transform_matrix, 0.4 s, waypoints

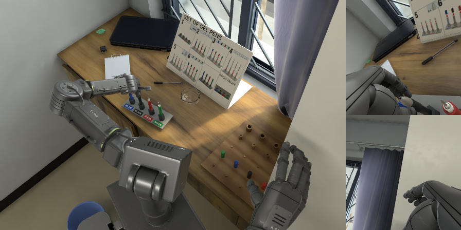R 233 -120 1640, 53 74 -42, 64 -3 76, 81, tips 13 -10 103, 18 89 104, 3 90 105, -11 90 102, -24 88 86. L 246 665 1007, 0 -1 -100, -43 -90 1, 14, tips 13 -26 105, 20 -52 106, 5 -53 105, -8 -34 55, -18 -33 50. Base. Camera 5 -276 2165, 22 53 -82, 87 -49 -8
right matrix: -0.551 0.645 0.529 0.233 0.676 -0.026 0.736 -0.120 0.489 0.764 -0.422 1.640; gripper: 0.081; thumb: 0.013 -0.010 0.103; index: 0.018 0.089 0.104; middle: 0.003 0.090 0.105; ring: -0.011 0.090 0.102; little: -0.024 0.088 0.086
left matrix: 0.904 -0.428 -0.001 0.246 -0.428 -0.904 -0.008 0.665 0.002 0.008 -1.000 1.007; gripper: 0.014; thumb: 0.013 -0.026 0.105; index: 0.020 -0.052 0.106; middle: 0.005 -0.053 0.105; ring: -0.008 -0.034 0.055; little: -0.018 -0.033 0.050
base: 0.000 0.000 0.000

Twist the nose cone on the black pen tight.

right matrix: -0.550 0.646 0.529 0.235 0.675 -0.027 0.737 -0.120 0.491 0.762 -0.422 1.640
left matrix: 0.997 -0.076 0.001 0.248 -0.076 -0.997 0.003 0.666 0.000 -0.003 -1.000 1.008; gripper: 0.000; thumb: 0.013 -0.029 0.105; index: 0.020 -0.046 0.106; middle: 0.005 -0.044 0.106
